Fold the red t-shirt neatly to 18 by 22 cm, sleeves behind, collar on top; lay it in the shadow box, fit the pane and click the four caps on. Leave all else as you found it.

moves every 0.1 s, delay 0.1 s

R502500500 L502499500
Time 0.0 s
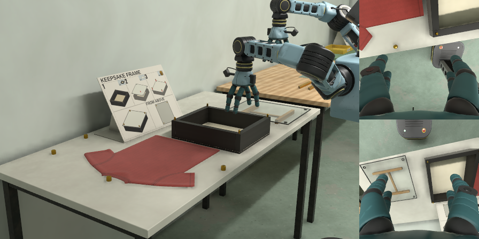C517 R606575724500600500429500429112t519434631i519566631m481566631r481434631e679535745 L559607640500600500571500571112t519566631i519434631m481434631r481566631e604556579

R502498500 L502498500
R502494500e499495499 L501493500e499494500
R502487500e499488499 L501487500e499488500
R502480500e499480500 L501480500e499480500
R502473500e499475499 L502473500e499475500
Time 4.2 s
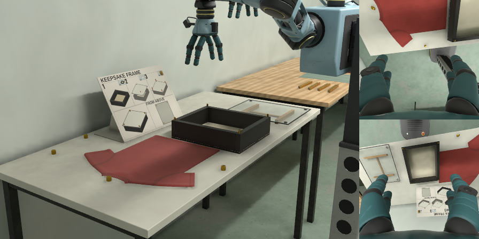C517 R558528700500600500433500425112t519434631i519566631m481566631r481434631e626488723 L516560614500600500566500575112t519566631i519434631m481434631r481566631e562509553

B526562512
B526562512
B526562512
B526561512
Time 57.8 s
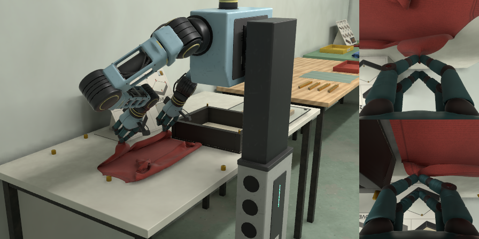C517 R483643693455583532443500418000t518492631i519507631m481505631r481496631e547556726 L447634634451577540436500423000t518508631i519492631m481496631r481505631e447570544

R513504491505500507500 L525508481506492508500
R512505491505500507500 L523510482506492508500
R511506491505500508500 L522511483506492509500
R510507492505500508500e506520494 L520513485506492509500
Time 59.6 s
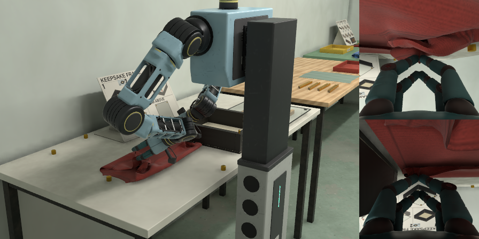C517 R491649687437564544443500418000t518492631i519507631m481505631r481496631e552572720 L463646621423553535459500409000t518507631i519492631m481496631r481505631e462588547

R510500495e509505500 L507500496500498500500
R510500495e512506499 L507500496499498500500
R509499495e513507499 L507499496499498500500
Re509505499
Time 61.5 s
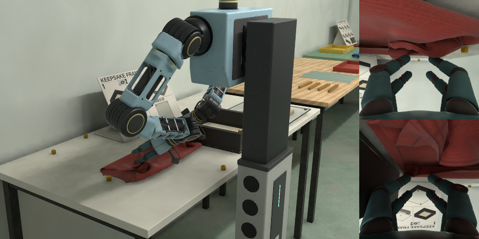C517 R495649684436564543444500417030t518477631i519523631m481523632r481477631e556574720 L466646619422553532462500407031t518524631i519476631m481477631r481523631e464590547

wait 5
R503499500 L502499499
R504498500 L503498499
R505497499 L504497498
R506496498 L505495498
R507493497 L506493496
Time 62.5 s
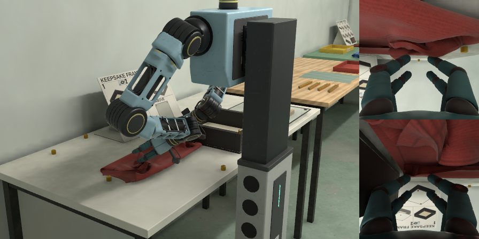C517 R495648684436564543443500417030t518477631i519523631m481523632r481477631e557574720 L466646619422553532462500408030t518523631i519477631m481477631r481523631e464590547

R509490496 L507490495
R511485495 L508485494
R512482494500500499500t501498501 L509482495500500500500
R511484494498500497500 L505481501498501495500
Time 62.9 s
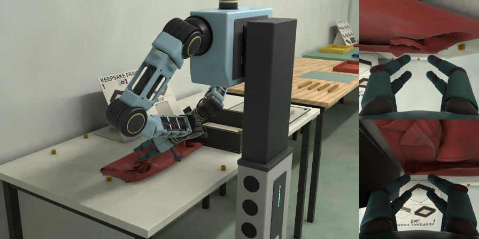C517 R498645682436564543444500417031t518476631i519523631m481523632r481477631e558573721 L468642618422553532462500408030t518523631i519477631m481477631r481523631e464589545

R510489494496500494500 L501482508495503491500
R509493494494500492500t500499500 L497482514494504487500
R508495494494500491500 L495483516493505485500
R507496494493500490500t499501499 L495483517493505484500
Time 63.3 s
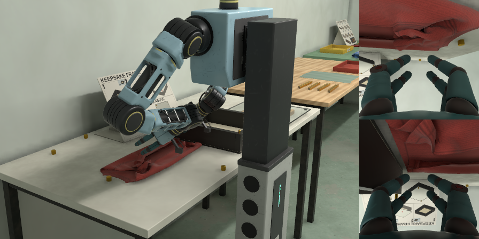C517 R501642681440568541443500418032t519475632i519523631m481523632r481477631e559572722 L469638619427561531460499408030t518523631i519477631m481477631r481523631e462587545

R507496493493500490500t499502499 L494483516492505484500
R508496493493500490500 L495482516492505484500
R508495493493500490500t500501500 L495483517492505483500
R508496493493500490500e498491505 L495487521492505484500e485491516
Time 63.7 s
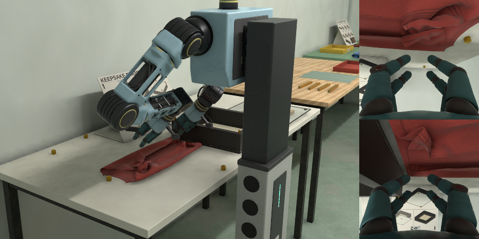C517 R503641679449578535443500418030t518477631i519523631m481523632r481477631e560569724 L467632625442577529454499411030t518523631i519477631m481477631r481523631e456583546

R508496494493500490500 L495491526492505484500
R507496494494500490500 L495494530491505484500
R507496494493500490500 L496496532491505484500
R507496493493500490500 L496496533491505484500
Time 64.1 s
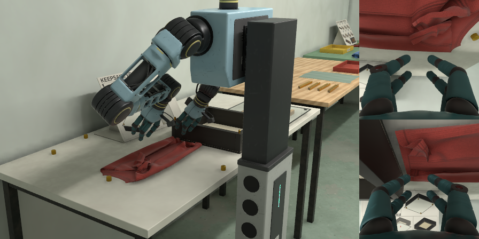C517 R506640677458586529443500418030t518477631i519523631m481523632r481477631e560566725 L465630633458588523450499414030t518523631i519477631m481477631r481523631e452582554

R508496493493500490500 L496496533491505484500
R508496493493500490500 L496496533491505484500
R507496494494500491500 L496496531491505485500
R505497495495500493500 L497497522494503489500
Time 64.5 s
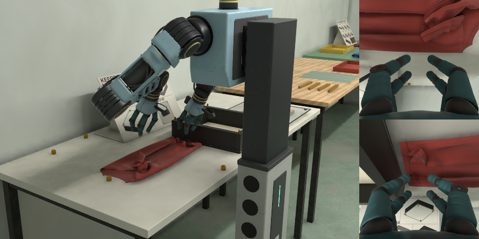C517 R508639675468592522443500418030t519477631i519523631m481523632r481477631e560564726 L464629643475596516445499416030t518523631i519477631m481477631r481523631e451582565

L499498512
hold
hold
R501499499
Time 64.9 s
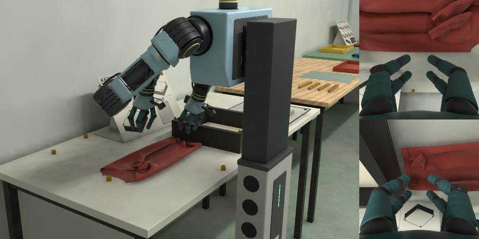C517 R509639674472594519443500418030t518477631i519523631m481523632r481477631e560564726 L464629648483598512444500417030t518523631i519477631m481477631r481523631e451582569

hold
hold
Le494493502
Le490487503
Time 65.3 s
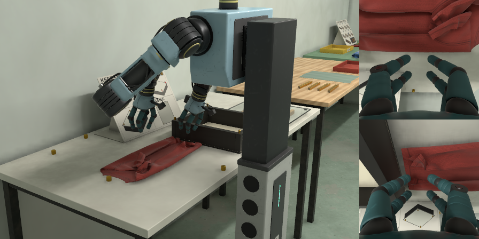C517 R509638674472594519443500418030t519477631i519523631m481523632r481477631e560564726 L464629648483598512444500417030t518523631i519477631m481477631r481523631e450581569

R501500499 L502500502e488484507
R501503499500500499500 L506503511499500499500e494490517
R502506498499500498500 L510507522499500498500
R503509498498500498500 L514510531498501497500
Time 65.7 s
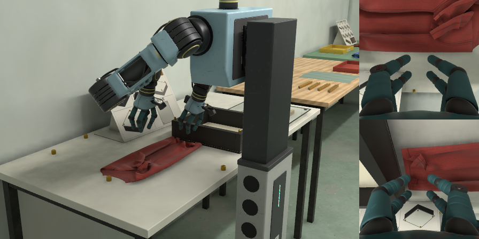C517 R509639674473594519443500418030t519477631i519523631m481523632r481477631e560564726 L465629650483598512444500417030t518523631i519477631m481477631r481523631e448578570

R504510498498500497500 L515510534498501497500
R504510497498500497500 L517510535498501497500
R503509497498500497500 L517511535
R503509497 L517511535499500498500
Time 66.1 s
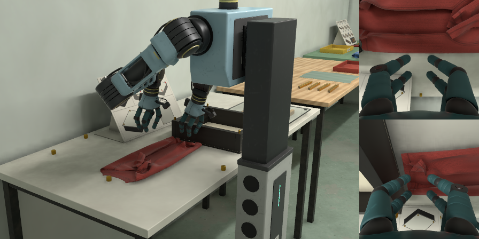C517 R510643673476596517443500418030t519477631i519523631m481523632r481477631e560565726 L470633662487599509443499418030t518523631i519477631m481477631r481523631e452580585

R503509498 L516511535499500497500
R503510498 L517511535499500497500
R503511498 L517511535499500497500
R502511497 L517512534499500498500
